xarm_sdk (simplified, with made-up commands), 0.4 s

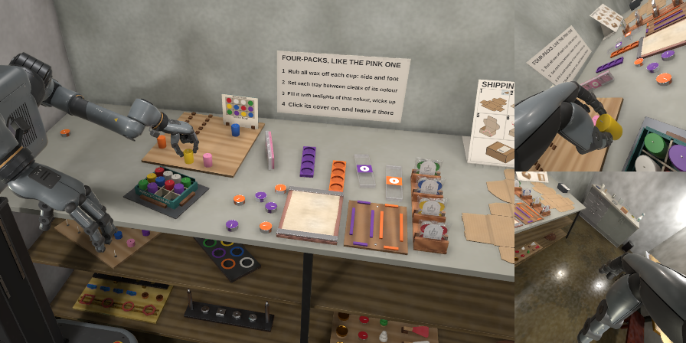R 494 -340 1317, 0 0 -100, 100 0 0, 96, tips 17 -13 122, 29 106 123, 6 107 125, -18 107 121. L 391 475 936, 10 6 -99, -79 -61 -12, 17, tips 17 -24 124, 25 -68 125, 6 -45 64, -14 -43 56. Base. Camera 935 -900 1883, -17 79 -58, 98 19 -3
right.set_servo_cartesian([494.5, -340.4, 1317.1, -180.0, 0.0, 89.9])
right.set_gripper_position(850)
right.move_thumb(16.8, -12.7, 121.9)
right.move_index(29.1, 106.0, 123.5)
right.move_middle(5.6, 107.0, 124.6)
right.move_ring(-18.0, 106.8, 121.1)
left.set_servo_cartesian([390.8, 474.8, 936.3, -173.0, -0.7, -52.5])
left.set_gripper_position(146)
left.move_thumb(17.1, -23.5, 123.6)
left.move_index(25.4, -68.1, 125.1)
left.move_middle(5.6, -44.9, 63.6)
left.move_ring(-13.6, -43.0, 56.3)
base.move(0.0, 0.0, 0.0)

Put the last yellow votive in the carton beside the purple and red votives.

right.set_servo_cartesian([494.5, -340.4, 1317.1, -180.0, 0.0, 90.0])
left.set_servo_cartesian([344.9, 387.6, 931.7, -173.5, -1.2, -55.3])
left.set_gripper_position(9)
left.move_thumb(18.8, -34.4, 121.4)
left.move_index(24.5, -58.5, 122.5)
left.move_middle(5.6, -45.1, 63.6)
left.move_ring(-13.5, -43.2, 56.4)
